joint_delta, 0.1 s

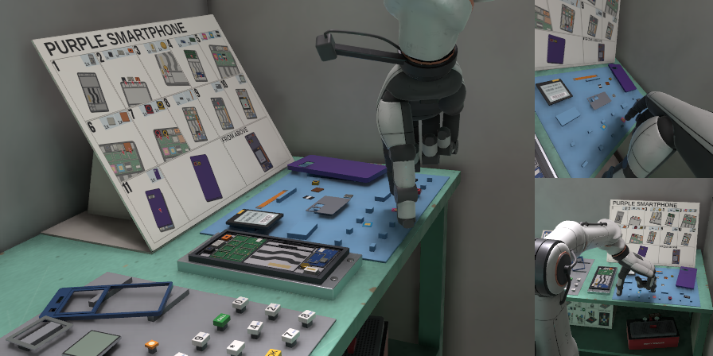R joints 4 -6 118 -54 67 62, 518 -128 812, -3 6 -100, 38 -92 -7, 82, tips 22 -5 177, 21 135 178, 9 62 105, -14 57 94, -30 56 85. Torso joints 254. Base. Camera 281 654 1098, 47 -83 -30, -88 -47 -5

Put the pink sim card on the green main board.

R521489510525455461485t500512500i500489500m500500500r500500500l500500500 B500500500
